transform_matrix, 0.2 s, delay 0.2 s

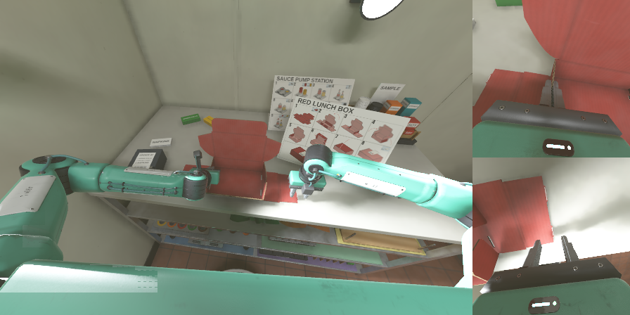R 458 -226 42, 1 -3 -100, -7 -100 3, 42. L 561 137 48, 80 -5 -59, -7 -100 0, 2. Base. Head 3 47. Camera 131 3 599, 68 4 -74, 5 -100 0
right matrix: 0.997 -0.072 0.013 0.458 -0.072 -0.997 -0.029 -0.226 0.015 0.028 -0.999 0.042; gripper: 0.042
left matrix: 0.592 -0.071 0.803 0.561 -0.046 -0.997 -0.054 0.137 0.805 -0.004 -0.593 0.048; gripper: 0.002
base: 0.000 0.000 0.000
head: 0.054 0.826

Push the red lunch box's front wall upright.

right matrix: 0.997 -0.071 0.026 0.395 -0.071 -0.997 0.000 -0.156 0.026 -0.002 -1.000 0.051
left matrix: 0.546 -0.061 0.836 0.563 -0.038 -0.998 -0.048 0.138 0.837 -0.005 -0.547 0.041; gripper: 0.000
